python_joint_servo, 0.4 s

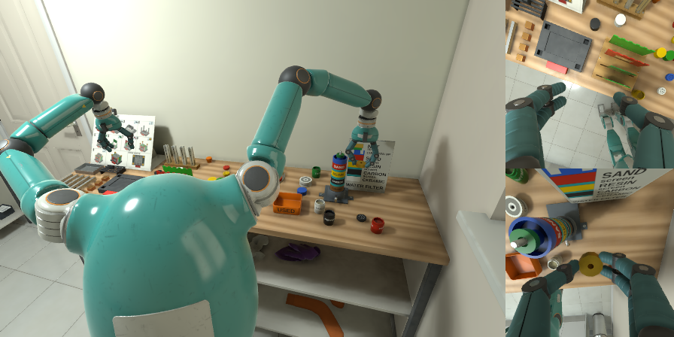R joints 144 55 122 79 37 67 -144, 305 -667 203, 0 -1 -100, -49 -87 1, 27, tips 0 -22 145, 12 21 147, -12 22 147. L joints 102 69 -56 91 -86 99 -53, 546 245 284, 25 -5 -97, -16 -99 1, 70, tips 0 44 145, 12 -43 146, -12 -43 146. Torso joints 461. Base. Camera -528 -148 708, 87 -11 -49, -16 -99 -6
right.servo_j([2.506, 0.963, 2.135, 1.385, 0.641, 1.162, -2.509])
right.gripper.move(0.027)
right.move_thumb(0.000, -0.022, 0.145)
right.move_index(0.012, 0.021, 0.147)
right.move_middle(-0.012, 0.022, 0.147)
left.servo_j([1.780, 1.206, -0.982, 1.593, -1.508, 1.725, -0.917])
left.gripper.move(0.070)
left.move_thumb(0.000, 0.044, 0.145)
left.move_index(0.012, -0.043, 0.146)
left.move_middle(-0.012, -0.043, 0.146)
torso.move(0.461)
base.move(0.000, 0.000, 0.000)

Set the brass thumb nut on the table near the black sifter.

right.servo_j([2.348, 1.092, 2.197, 1.414, 0.755, 1.034, -2.346])
right.gripper.move(0.012)
right.move_thumb(0.000, -0.008, 0.140)
right.move_index(0.012, 0.010, 0.143)
right.move_middle(-0.012, 0.010, 0.143)
left.move_thumb(0.000, 0.044, 0.146)
left.move_index(0.012, -0.042, 0.146)
left.move_middle(-0.012, -0.042, 0.146)
